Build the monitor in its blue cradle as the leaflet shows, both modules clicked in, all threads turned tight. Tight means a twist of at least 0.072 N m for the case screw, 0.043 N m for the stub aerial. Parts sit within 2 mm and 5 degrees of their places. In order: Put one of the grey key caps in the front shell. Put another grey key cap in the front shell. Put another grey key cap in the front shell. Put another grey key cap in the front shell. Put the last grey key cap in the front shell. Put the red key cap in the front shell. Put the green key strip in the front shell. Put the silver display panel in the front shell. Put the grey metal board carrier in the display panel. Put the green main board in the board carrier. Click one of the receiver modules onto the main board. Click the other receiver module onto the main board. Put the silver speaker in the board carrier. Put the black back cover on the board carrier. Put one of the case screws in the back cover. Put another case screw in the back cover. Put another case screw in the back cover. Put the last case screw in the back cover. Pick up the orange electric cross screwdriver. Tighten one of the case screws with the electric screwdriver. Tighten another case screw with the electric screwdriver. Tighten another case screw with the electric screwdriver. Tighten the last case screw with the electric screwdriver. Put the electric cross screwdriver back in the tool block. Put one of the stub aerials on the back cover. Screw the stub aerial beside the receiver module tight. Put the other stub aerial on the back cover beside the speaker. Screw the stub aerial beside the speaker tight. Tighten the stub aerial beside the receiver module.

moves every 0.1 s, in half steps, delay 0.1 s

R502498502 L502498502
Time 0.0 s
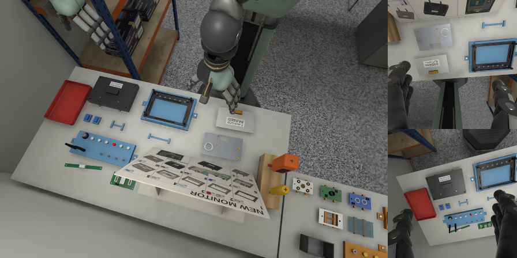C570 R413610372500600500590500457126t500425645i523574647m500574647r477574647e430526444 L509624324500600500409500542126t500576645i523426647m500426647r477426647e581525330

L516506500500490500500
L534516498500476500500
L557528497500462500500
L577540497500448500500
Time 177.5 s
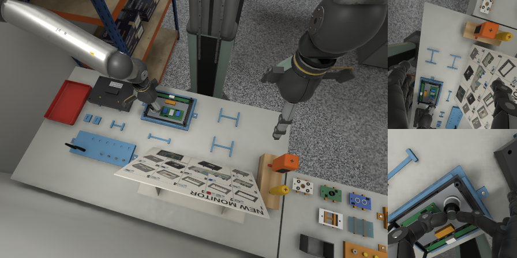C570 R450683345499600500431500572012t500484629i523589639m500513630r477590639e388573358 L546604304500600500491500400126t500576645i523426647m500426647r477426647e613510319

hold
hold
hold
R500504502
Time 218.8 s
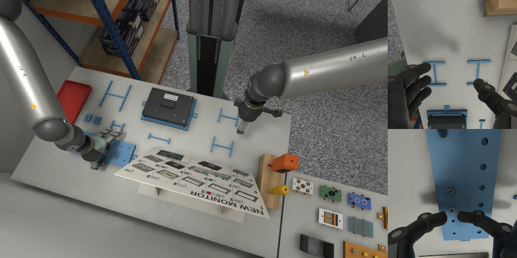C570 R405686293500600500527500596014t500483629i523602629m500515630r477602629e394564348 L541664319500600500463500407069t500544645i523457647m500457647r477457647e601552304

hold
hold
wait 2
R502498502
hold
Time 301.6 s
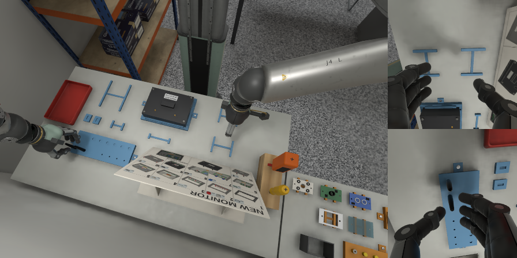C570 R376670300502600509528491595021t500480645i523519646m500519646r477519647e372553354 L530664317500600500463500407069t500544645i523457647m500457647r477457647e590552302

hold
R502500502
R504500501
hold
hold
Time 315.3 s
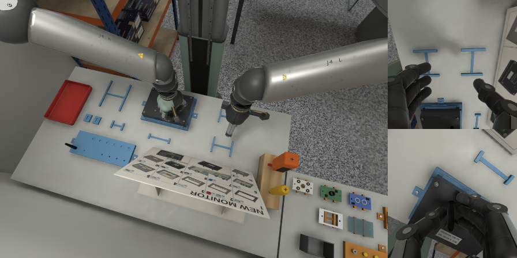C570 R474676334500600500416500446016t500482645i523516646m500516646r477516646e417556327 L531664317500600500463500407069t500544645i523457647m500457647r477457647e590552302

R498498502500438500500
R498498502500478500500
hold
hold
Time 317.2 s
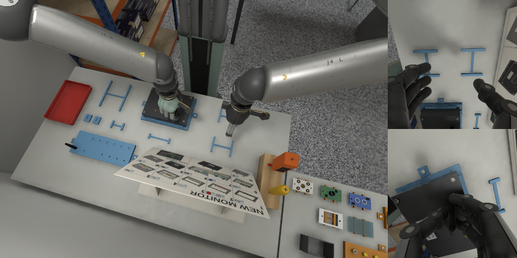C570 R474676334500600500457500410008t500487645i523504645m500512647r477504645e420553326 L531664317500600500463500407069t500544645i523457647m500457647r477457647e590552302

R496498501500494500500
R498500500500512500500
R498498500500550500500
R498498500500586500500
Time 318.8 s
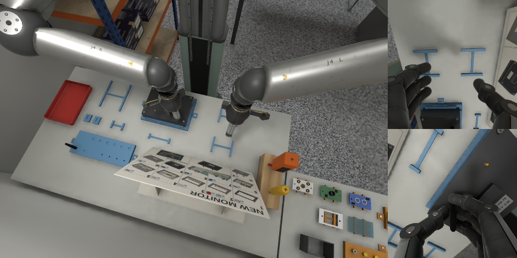C570 R474676334500600500486500599008t500488644i523504645m500513647r477503645e406575336 L530664317500600500463500407069t500544645i523457647m500457647r477457647e590552302

R498498500500606502500t500506498e500504502
R500498502500606500500e498504502
R500498502500608500500m500489496e500498498
R500498502500608500500m500489496r500499500e500500500
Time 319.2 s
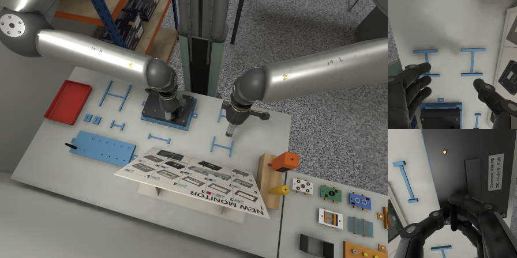C570 R474676334500600500553500585008t500488644i523504645m500513647r477503645e407576337 L531664317500600500463500407069t500544645i523457647m500457647r477457647e590552302

R500498502500606500500i500499500e502496498
R500498502500606500500
R500498500500606500500m500489496e500498498
R500498500500606500500e502496498
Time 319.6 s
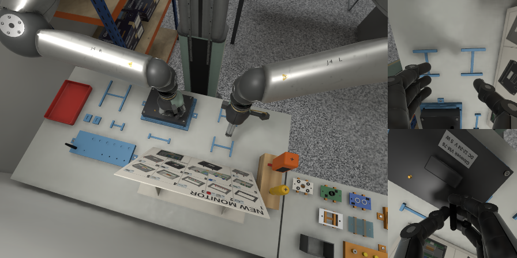C570 R473676334500600500598500519007t500488645i523503645m500513647r477503645e406576337 L530664317500600500463500407069t500544645i523457647m500457647r477457647e590552302

R500498500500608500500e503492495
R500498500500606500500e498500500
R500498500500606500500e498500500
R500498500500608500500e498500500
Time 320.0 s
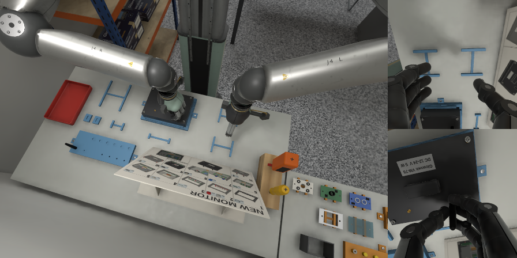C570 R474676334500600500582500442007t500487645i523503645m500512647r477502645e407576337 L530664317500600500463500407069t500544645i523457647m500457647r477457647e590552302

R500498500500606500500
R500498500500598500500t500508497
R500498500500564500500e495512507
hold
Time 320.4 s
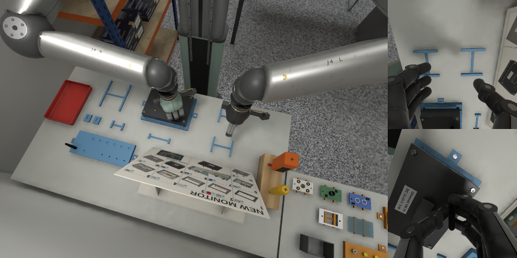C570 R474676334500600500521501402007t500486645i523503645m500512647r477502645e406579338 L530664317500600500463500407069t500544645i523457647m500457647r477457647e590552302

hold
hold
Rt500505498m500495498
Rt500501500m500500501
R500498500500494498500t500499500i500501500m500501500r500501500
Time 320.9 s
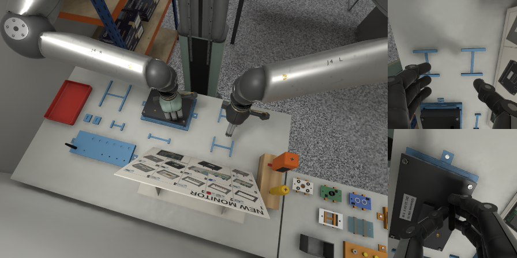C570 R474676334500600500517501401009t500486645i523503645m500512647r477502645e406579338 L530664317500600500463500407069t500544645i523457647m500457647r477457647e590552302

R498498500500484498500
R498500500498450500500t500499499i500502500m500501499r500502500
R498500502498412500500i500502500m500502499r500502500
R500500502500394500500t500496499i500506500m500505500r500506500e510470481
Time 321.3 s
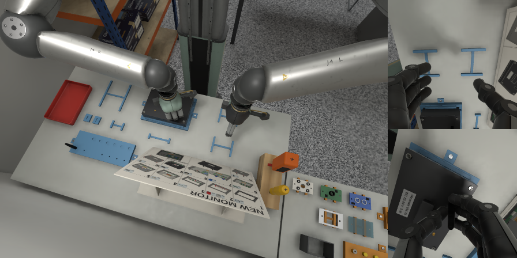C570 R474676334500600500551500414012t500484645i523504645m500513646r477504645e406577337 L530664317500600500463500407069t500544645i523457647m500457647r477457647e590552302

R500498502500390500500i500510501m500503500r500510501
R499498504500390500500t500497500i500509502r500510502
R499498504500394500500t500500501i500507502e511466483
R498498502500394498500t500502500
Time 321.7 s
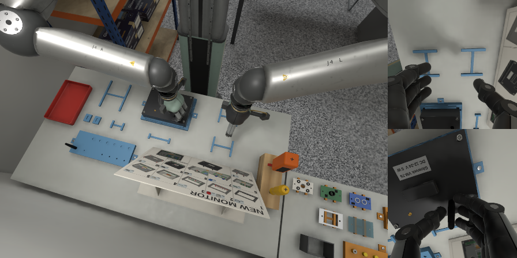C570 R474676334500600500595500470018t500481645i523513646m500516647r477513646e409570333 L531664317500600500463500407069t500544645i523457647m500457647r477457647e591552302

R499500504500392498500t500502500
R499500504498392500500r500501500e517468484
R498498502498394500500
R498498502500392500500
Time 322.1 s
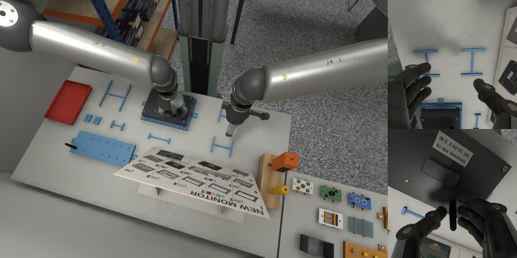C570 R474676334500600500587500550016t500482645i523515647m500516647r477515646e413563330 L530664317500600500463500407069t500544645i523457647m500457647r477457647e590552302

R498498502500392500500e523462485
R498498502500392500500
R498498502500392500500e509484494
R499500504500392498500e502496500
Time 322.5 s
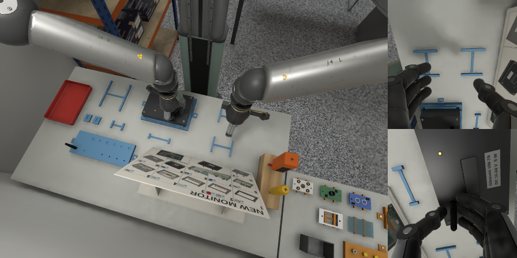C570 R474676334499600500513500599016t500482645i523515647m500516647r477516646e417557327 L531664317500600500463500407069t500544645i523457647m500457647r477457647e590552302

R498500502500392498500e496500501
R498498502498392500500e494504501
R498498502498392500500e500500500
R500498502500392498500e498504502
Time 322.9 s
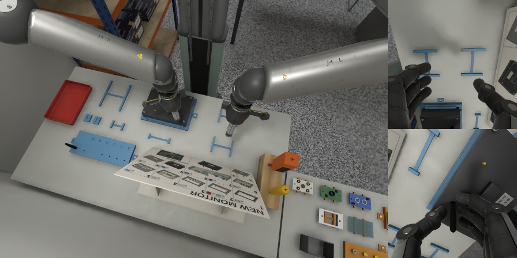C570 R474676334500600500444500583016t500482645i523515647m500516647r477516646e417557327 L530664317500600500463500407069t500544645i523457647m500457647r477457647e590552302

R500500502500394500500e498502500
R498500502500392500500e500502500
R498498502500392498500e500492498
R498498502500392498500e500492498
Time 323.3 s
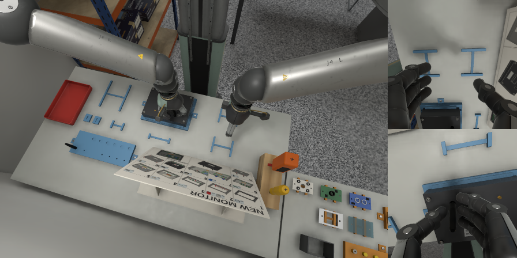C570 R474676334500600501401500516016t500482645i523515647m500516647r477516646e417557327 L531664317500600500463500407069t500544645i523457647m500457647r477457647e590552302

R498498502498392498500e496500501
R498498502498392500500e500500500
R499500504498398500500
R498500502500438500500
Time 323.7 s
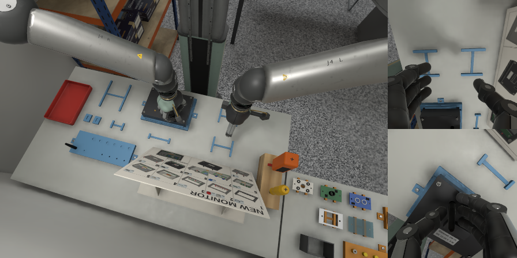C570 R474676334500600500421500439016t500482645i523515647m500516647r477516646e418555327 L530664317500600500463500407069t500544645i523457647m500457647r477457647e590552302

R498498502500478500500
R498498502
hold
Rt500502500i500498500m500498500r500499500
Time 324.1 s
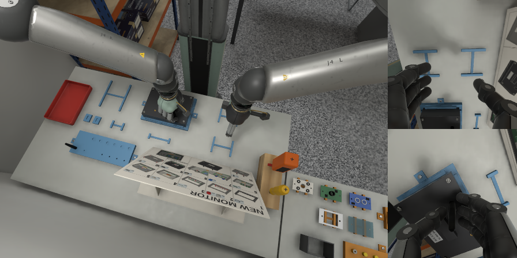C570 R474676334500600500434500425016t500482645i523515647m500516647r477516646e419554326 L531664317500600500463500407069t500544645i523457647m500457647r477457647e590552302

Rt500505500i500495500m500495500r500496500
Rt500505500
Rt500503500i500495500m500495500r500496500
R498500502t500499500i500495500m500498500r500496500
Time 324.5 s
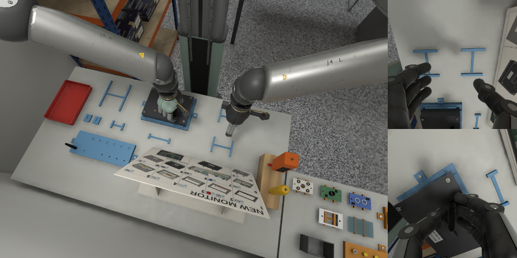C570 R474676334500600500433500426009t500485645i523511647m500512647r477512646e419554326 L531664317500600500463500407069t500544645i523457647m500457647r477457647e590552302

Ri500495500m500500499r500496500
Ri500495500r500495500
Rr500495500
Rt500502499i500499500r500501500
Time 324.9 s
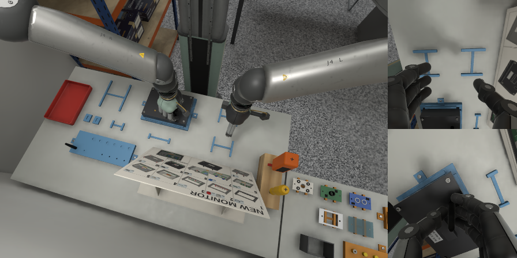C570 R474676334500600500433500426011t500484645i523505647m500513646r477507647e419555326 L530664317500600500463500407069t500544645i523457647m500457647r477457647e590552302

Rt500506498i500499499m500498500r500500499
Rt500509497i500497498m500496499r500499499
Rt500510496i500496498m500495498r500497498
R498498502500496500500r500497499
R498498500500470500500m500494498
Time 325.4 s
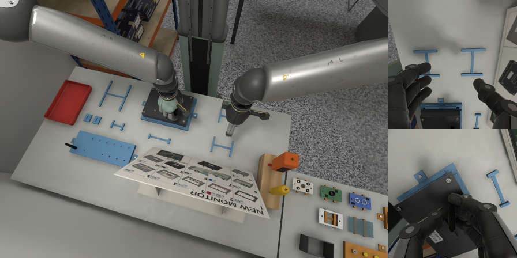C570 R474676334500600500434500425008t500487644i523502645m500513646r477505645e419555326 L531664317500600500463500407069t500544645i523457647m500457647r477457647e590552302

R498498500500448500500
R498498500500458500500
R496498501500478498500
hold
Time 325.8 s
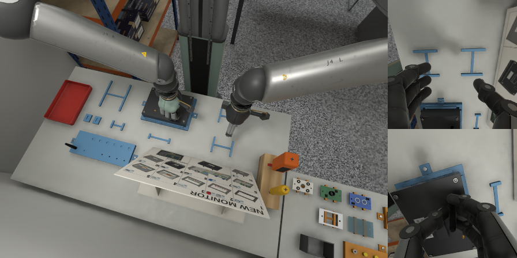C570 R474676334500600501457500410008t500487644i523501645m500513646r477504645e421552326 L531664317500600500463500407069t500544645i523457647m500457647r477457647e590552302

R498498500500510500500
R498498500500550500500m500493498
R498498500500588500500
R498498500500604500500
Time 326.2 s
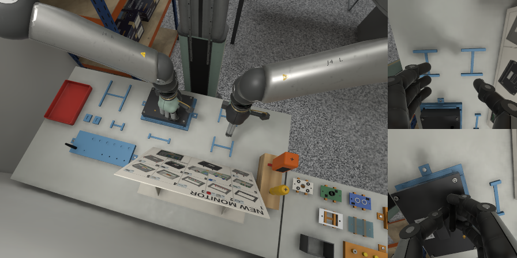C570 R474676334500600501437501423008t500487644i523501645m500512646r477504645e418555327 L531664317500600500463500407069t500544645i523457647m500457647r477457647e590552302

R498498500500606502500t500508497
R498498500500606502500
R498498500500604500500r500499500
R498498500500604500500
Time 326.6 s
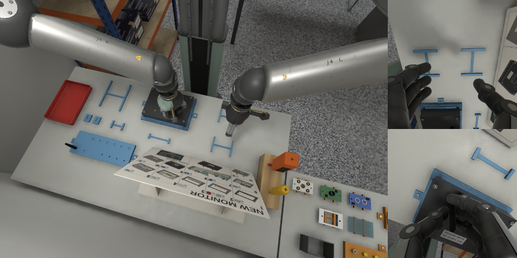C570 R474676334500600501400500492008t500487644i523501645m500512647r477504645e412563330 L531664317500600500463500407069t500544645i523457647m500457647r477457647e590552302

R498498500500606500500
R498498500500606500500i500499500e487526513
R498498500500604502500m500492497
R498498500500604502500
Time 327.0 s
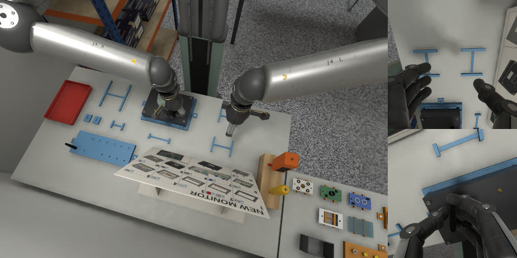C570 R474676334500600500425500566008t500487644i523501645m500513647r477503645e409569333 L530664317500600500463500407069t500544645i523457647m500457647r477457647e590552302

R498498502500606500500
R498498502500606500500
R498498502500606500500
R498498502500604500500e497508505
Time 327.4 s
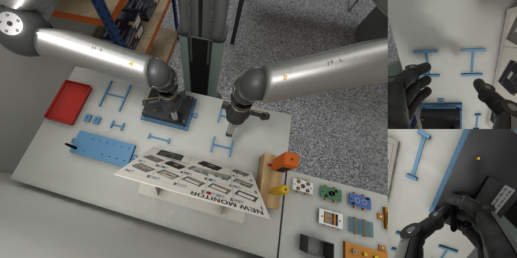C570 R474676334500600500496500600008t500488644i523500645m500513647r477503645e406577337 L530664317500600500463500407069t500544645i523457647m500457647r477457647e590552302

R500498502500606500500e502498498
R500498502500608500500e503496497
R500498502500608500500t500506498m500490497e502498500
R500498502500608500500e502496498
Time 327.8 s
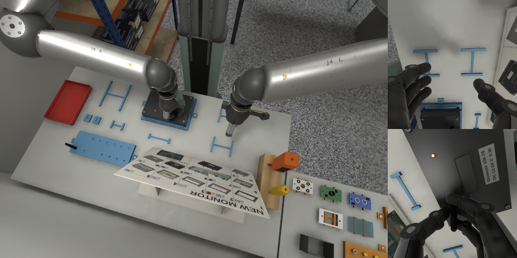C570 R474676334500600500570500572008t500488644i523500645m500514647r477503645e407576337 L530664317500600500463500407069t500544645i523457647m500457647r477457647e590552302

R500498500500604500500e502498498
R500498500500606500500e498504502
R500498500500606500500e500500500
R500498500500606500500e500500500
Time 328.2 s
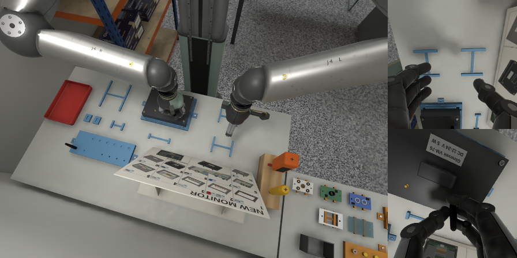C570 R474676334500600500600500500007t500488645i523500645m500513647r477503645e407576337 L530664317500600500463500407069t500544645i523457647m500457647r477457647e590552302

R500498500500606500500e500496498
R500498498500606500500e497504503
R500498498500608500500e500496498
R498498498500606500500t500508497i500499500m500491496r500499500e498500500
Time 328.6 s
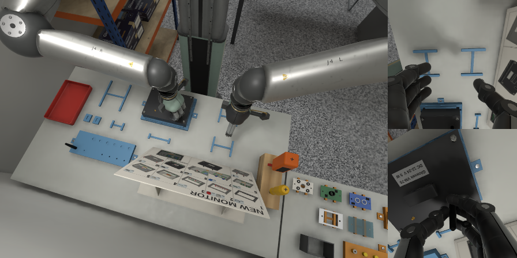C570 R474676334500600500569500428007t500487645i523500645m500512647r477503645e407576337 L531664317500600500463500407069t500544645i523457647m500457647r477457647e590552302

R498498498500598500500
R498498498500562500500
hold
hold
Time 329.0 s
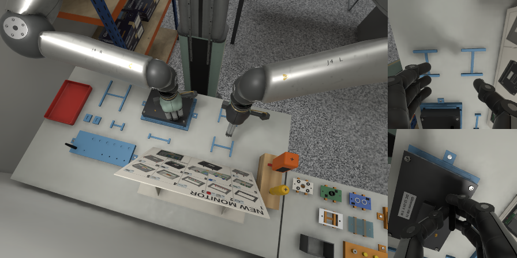C570 R474676334500600501519501402007t500487645i523499645m500512647r477502645e406579338 L530664317500600500463500407069t500544645i523457647m500457647r477457647e590552302

hold
Rt500505498m500496498
Rt500501500m500500501
R498498498500494500500t500499500i500501500m500501500r500501500
R498498500500486500500
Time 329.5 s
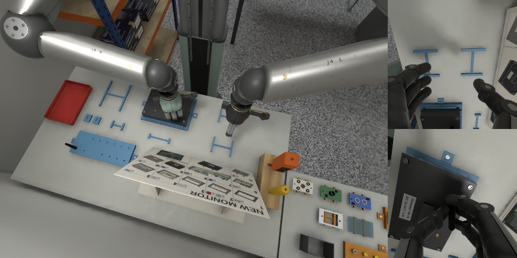C570 R474676334500600501520501402010t500485646i523499645m500513647r477502645e406579338 L530664317500600500463500407069t500544645i523457647m500457647r477457647e590552302

R498500500498452500500t500500499i500502500m500501499r500502500e502482489
R498500502498416498500t500500499i500502500m500502500r500502500
R498498502500400498500t500496499i500506500m500505500r500506500
R498498502500398500500t500495499i500511501r500510501e511470483
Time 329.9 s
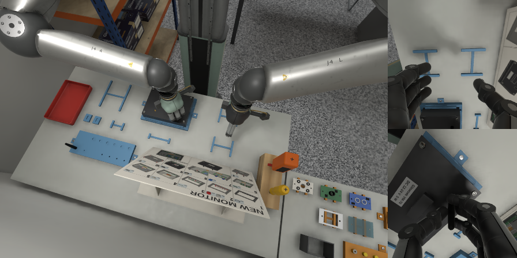C570 R474676334500600500574500432015t500483645i523504645m500516647r477506645e407574336 L530664317500600500463500407069t500544645i523457647m500457647r477457647e590552302

R498498502498400500500t500496500i500513502m500502500r500510502
R499500504500400500500t500499500
R499500504500402500500t500502500i500506501m500499500r500504501e515470484
R498498502500400500500
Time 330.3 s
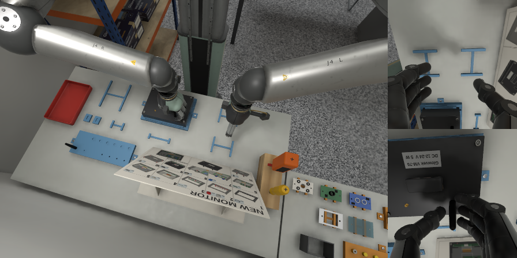C570 R474676334500600500600500492018t500481645i523514646m500517647r477515646e410568332 L531664317500600500463500407069t500544645i523457647m500457647r477457647e590552302

R498498502500398500500
R501498504500398498500e517468486
R498498502500398498500
R498498502500398500500
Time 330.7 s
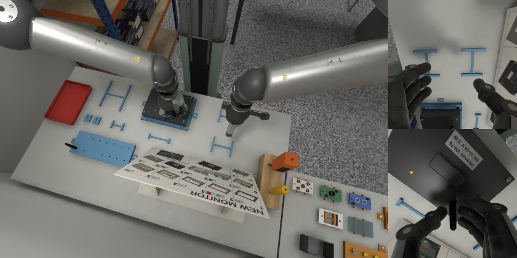C570 R474676334500600500576500565016t500482645i523516647m500516647r477516647e414561329 L531664317500600500463500407069t500544645i523457647m500457647r477457647e590552302

R498500502500400500500e524466486
R498500502498402498500e509482494
R498498502498400498500e498498500
R499498504500398500500e497508503
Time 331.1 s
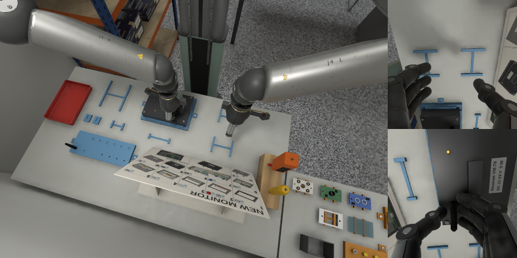C570 R474676334500600500510500599016t500482645i523516647m500516647r477516647e417557327 L531664317500600500463500407069t500544645i523457647m500457647r477457647e590552302

R498498502500400500500
R498500502500400500500e502500500
R498498502498398498500
R498498502500400498500e496500501
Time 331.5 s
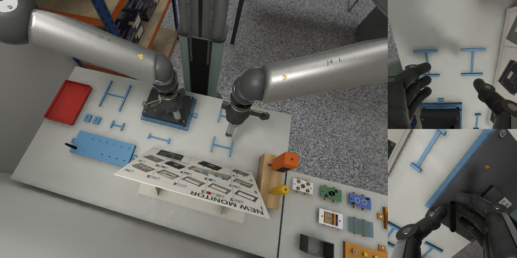C570 R474676334500600500438500578016t500482645i523516647m500516647r477516647e417556327 L531664317500600500463500407069t500544645i523457647m500457647r477457647e590552302

R498498502500400500500e495510503
R498500502498406500500e496504501
R498500502498442498500
R498498502500480500500
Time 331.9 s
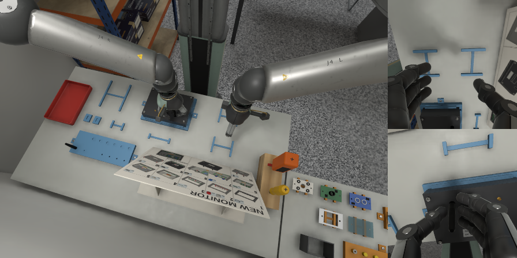C570 R474676334500600500404500527016t500482645i523516647m500516647r477516647e417557327 L530664317500600500463500407069t500544645i523457647m500457647r477457647e590552302

hold
hold
Rt500501500i500498500m500498500r500498500
R498500502t500505500i500495500m500495500r500495500
Rm500495500
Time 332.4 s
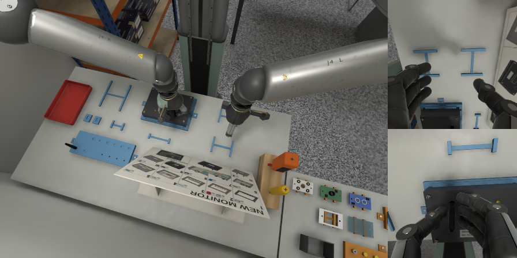C570 R474676334500600500403500525015t500483645i523515647m500515647r477515647e417557327 L531664317500600500463500407069t500544645i523457647m500457647r477457647e590552302

Rt500505500i500495500m500495500r500495500
Rt500499500i500495500m500499500r500495500
Ri500495500r500495500
Ri500495500r500495500
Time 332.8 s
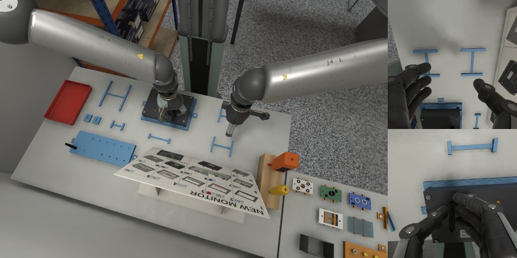C570 R474676334500600500403500525010t500485645i523509647m500513647r477509647e417557327 L531664317500600500463500407069t500544645i523457647m500457647r477457647e590552302

Rt500505498i500499499m500497499r500499499
Rt500511496i500497498m500493498r500497498
Rt500516494i500495497m500491497r500495497
R499500504500496500500t500516493m500490496
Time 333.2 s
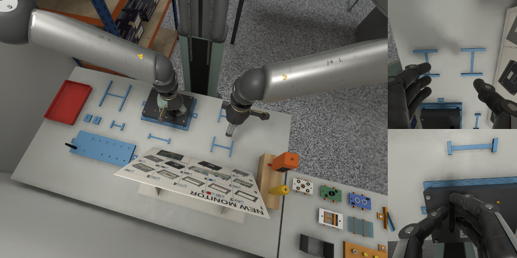C570 R474676334500600500403500525007t500488644i523503644m500513647r477503644e417557327 L531664317500600500463500407069t500544645i523457647m500457647r477457647e590552302

R499498504500472500500i500496498m500488495r500496498
R498498502500448498500t500513494m500487495e495506503
R497498503500456498500
R497498503500476500500m500486495
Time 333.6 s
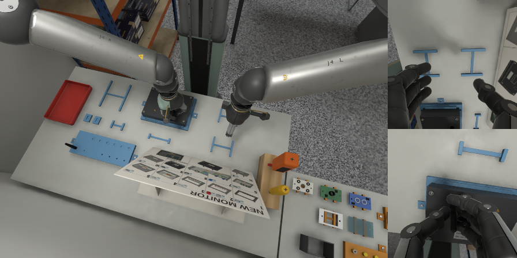C570 R474676334500600500400500498007t500489644i523501643m500513647r477500643e417557327 L531664317500600500463500407069t500544645i523457647m500457647r477457647e590552302

R497500503498494500500
R497498503498512500500
R497498503500552500500
R496500501502590500500
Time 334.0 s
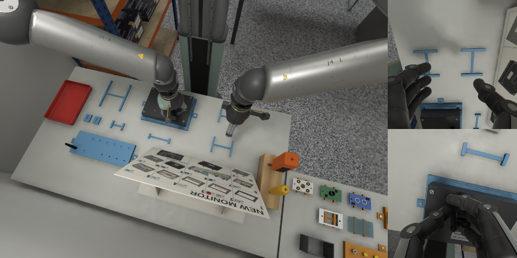C570 R474676334500600500401500512007t500489644i523500643m500513647r477500643e416558328 L531664317500600500463500407069t500544645i523457647m500457647r477457647e590552302

R496498501500608500500
R498498502500608500500
R498498502500610500500
R498498502500610500500
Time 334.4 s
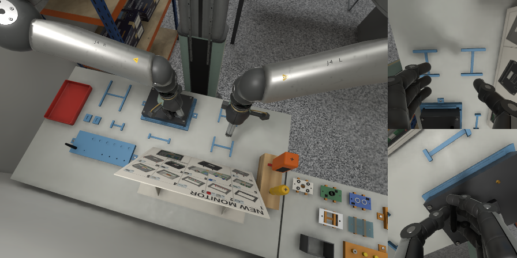C570 R474676334500600500441500581007t500489644i523500643m500513648r477500643e411566331 L530664317500600500463500407069t500544645i523457647m500457647r477457647e590552302

R500498502500608500500
R500498502500608500500e492520510
R500498502500610500500t500512495m500485494
R500498502500608500500e491522512
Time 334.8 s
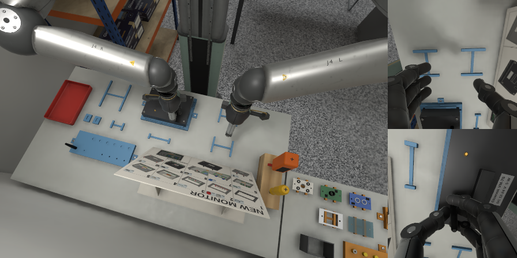C570 R474676334500600500520500598007t500489644i523500643m500513648r477500643e408572334 L530664317500600500463500407069t500544645i523457647m500457647r477457647e590552302

R498498502500608500500
R500498502500610500500
R500498500500610500500e498516509
R500498500500608500500e503492495
